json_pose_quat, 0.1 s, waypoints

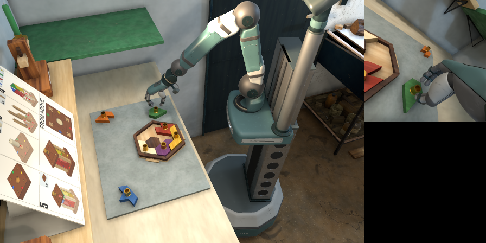R 500 -21 83, 0 0 -100, 100 -8 0, 30, tips 15 24 124, 24 69 125, 6 70 125. Base. Camera 377 1042 1058, 0 -69 -72, -100 1 -1
{"arm": {"position": [0.500, -0.021, 0.083], "rotation": [0.000, -0.736, -0.676, -0.001], "gripper": 0.030, "thumb": [0.015, 0.024, 0.124], "index": [0.024, 0.069, 0.125], "middle": [0.006, 0.070, 0.125]}, "base": [0.000, 0.000, 0.000]}

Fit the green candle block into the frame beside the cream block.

{"arm": {"position": [0.506, -0.019, 0.079], "rotation": [-0.032, -0.677, -0.734, 0.041], "gripper": 0.031, "thumb": [0.016, 0.025, 0.124]}, "base": [0.001, 0.000, 0.000]}
